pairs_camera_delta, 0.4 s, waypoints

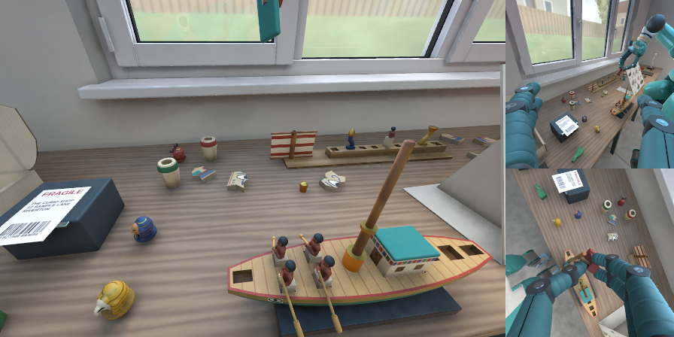R 21 -139 83, -30 59 75, 23 -71 66, 6, tips 0 -12 145, 12 10 147, -12 11 147. L -391 -91 -119, 63 -32 70, 77 35 -53, 126, tips 0 75 145, 12 -74 147, -12 -74 147. Base. Head -20 33. Camera 292, 0 -84 -55

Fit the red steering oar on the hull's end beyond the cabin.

R: position x=+0 y=+0 z=+0 rotation rx=-0.1 ry=+0.0 rz=+0.1 grip=-6 thumb thumb_x=+0 thumb_y=+4 thumb_z=-1 index index_x=+0 index_y=-4 index_z=-1 middle middle_x=+0 middle_y=-3 middle_z=-1 | L: position x=+1 y=+0 z=+0 rotation rx=-0.1 ry=+0.0 rz=+0.1 | base forward=-8 left=-19 turn_left=+0.7
